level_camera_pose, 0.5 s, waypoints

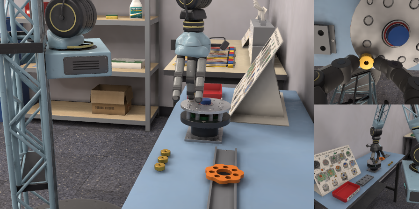R 105 303 1173, 0 100 0, -19 0 -98, 20, tips 0 -23 176, 30 122 159, 0 20 178, -30 123 158. Camera 426, 0 28 96, 100 0 0
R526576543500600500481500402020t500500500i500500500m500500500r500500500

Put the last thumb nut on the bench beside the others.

R526576543500600500509500400004t500509497i500485511m500486495r500484512
